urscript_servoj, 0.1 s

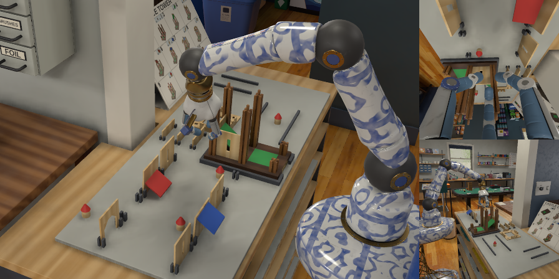R joints -35 25 -34 98 -10 61 38, 518 -24 179, 3 -38 -93, 86 -46 21, 26, tips 0 -21 147, 18 10 147, -18 10 146. Torso joints 529. Base. Camera 36 1105 991, 32 -76 -57, -91 -41 4
servoj([-0.6160, 0.4288, -0.5962, 1.7113, -0.1744, 1.0690, 0.6683])
rq_move(209)
set_thumb([0.000, -0.021, 0.147])
set_index([0.018, 0.010, 0.147])
set_middle([-0.018, 0.010, 0.146])
set_torso([0.529])
set_base([0.000, 0.000, 0.0000])

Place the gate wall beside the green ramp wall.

servoj([-0.6251, 0.4937, -0.5213, 1.5778, -0.1311, 1.1600, 0.6058])
set_index([0.019, 0.010, 0.147])
set_base([0.000, 0.000, -0.0001])
